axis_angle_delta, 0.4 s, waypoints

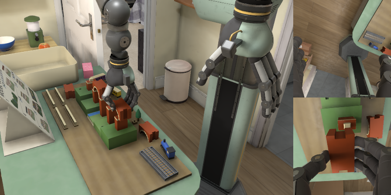R 482 -152 195, 0 1 -100, -94 34 0, 36, tips 0 -28 144, 23 27 146, 0 26 147, -23 26 147. L 563 254 444, 0 0 -100, 0 -100 0, 126, tips 0 76 145, 23 -74 147, 0 -74 147, -23 -74 147. Base. Camera 1055 432 729, -66 -54 -53, -65 76 2

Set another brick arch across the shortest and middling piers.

right position: -5.5 -13.4 2.2; rotation: -0.59 0.81 0.01 0.3; gripper: 2.2; thumb: 0.0 2.3 -0.8; index: 0.0 -1.3 -0.3; middle: 0.0 -1.3 -0.3; ring: 0.0 -1.4 -0.4
left position: 0.0 -0.1 0.0
base: 0.0 0.0 0.0
